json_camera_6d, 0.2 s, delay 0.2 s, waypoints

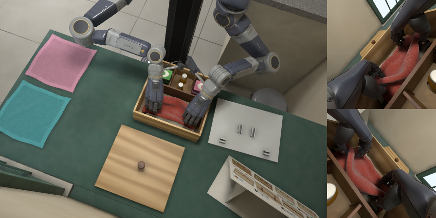R -28 -31 1172, -8 40 91, 1 91 -41, 41, tips 16 23 124, 21 73 125, 4 85 125, -12 81 122, -28 83 110. L 119 22 1163, -8 40 91, 63 -69 36, 22, tips 17 -37 120, 21 -67 123, 4 -80 124, -13 -81 122, -27 -83 109. Base. Camera 1130, 7 -36 -93
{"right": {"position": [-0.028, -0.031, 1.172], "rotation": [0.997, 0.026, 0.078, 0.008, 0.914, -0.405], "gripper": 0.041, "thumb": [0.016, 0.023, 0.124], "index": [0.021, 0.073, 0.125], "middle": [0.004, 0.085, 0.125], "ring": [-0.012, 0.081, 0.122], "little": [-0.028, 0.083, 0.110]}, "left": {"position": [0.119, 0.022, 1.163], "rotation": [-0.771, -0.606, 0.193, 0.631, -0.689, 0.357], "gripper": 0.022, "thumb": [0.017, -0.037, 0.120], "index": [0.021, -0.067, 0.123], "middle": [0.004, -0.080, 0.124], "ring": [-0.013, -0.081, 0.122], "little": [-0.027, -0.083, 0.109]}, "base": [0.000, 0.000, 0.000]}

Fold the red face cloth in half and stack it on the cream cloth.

{"right": {"position": [-0.026, -0.039, 1.144], "rotation": [0.997, 0.013, 0.071, 0.014, 0.928, -0.373], "gripper": 0.063, "thumb": [0.015, 0.007, 0.124], "index": [0.021, 0.086, 0.125], "middle": [0.004, 0.087, 0.125], "ring": [-0.012, 0.087, 0.122], "little": [-0.028, 0.089, 0.110]}, "left": {"position": [0.120, 0.014, 1.135], "rotation": [-0.771, -0.609, 0.187, 0.632, -0.694, 0.344], "gripper": 0.065, "thumb": [0.015, -0.007, 0.125], "index": [0.021, -0.087, 0.126], "middle": [0.004, -0.087, 0.126], "ring": [-0.013, -0.087, 0.122], "little": [-0.026, -0.086, 0.110]}, "base": [0.000, 0.000, 0.000]}
